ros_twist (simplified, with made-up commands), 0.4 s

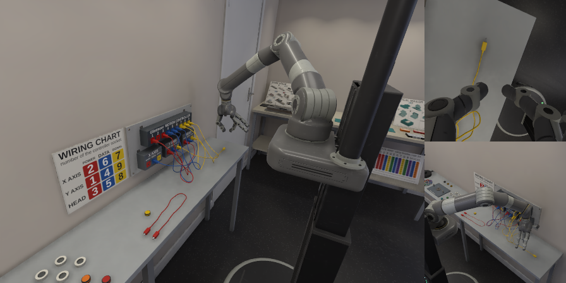R 518 -443 1012, -6 -18 -98, -97 -23 10, 21, tips 0 -24 176, 30 125 157, 0 21 178, -30 122 159. Base. Camera 68 831 1523, 36 -84 -41, -91 -42 6

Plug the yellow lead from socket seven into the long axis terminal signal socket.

twist: {linear: {x: 0.074, y: -0.152, z: -0.166}, angular: {x: 0.35, y: -0.15, z: -0.46}}
gripper: {position: 0.021}
thumb: {thumb_x: 0.000, thumb_y: 0.000, thumb_z: 0.000}
index: {index_x: 0.000, index_y: 0.000, index_z: 0.000}
middle: {middle_x: 0.000, middle_y: 0.000, middle_z: 0.000}
ring: {ring_x: 0.000, ring_y: 0.000, ring_z: 0.000}
cmd_vel: {linear: {x: 0.000, y: 0.000}, angular: {z: 0.000}}
